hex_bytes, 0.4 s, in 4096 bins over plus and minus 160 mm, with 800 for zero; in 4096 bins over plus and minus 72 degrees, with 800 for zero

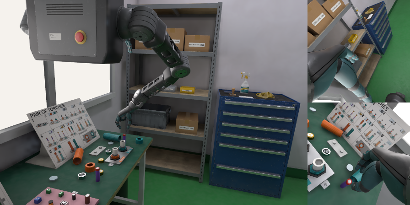R -170 447 1221, 1 100 1, -100 1 -9, 35, tips 15 22 125, 24 72 125, 6 72 125, -10 40 66. L -217 -25 1530, -1 100 0, -77 0 -64, 96, tips 15 12 123, 21 -106 124, 4 -106 125, -13 -107 122. Base. Camera 563, 1 22 97, 100 -4 0

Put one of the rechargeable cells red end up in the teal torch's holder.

8167F39D0800800800B328018177FF8007EA8008007ED7FF800800800800800800800800800000800800800800800800800800800800800800800800800
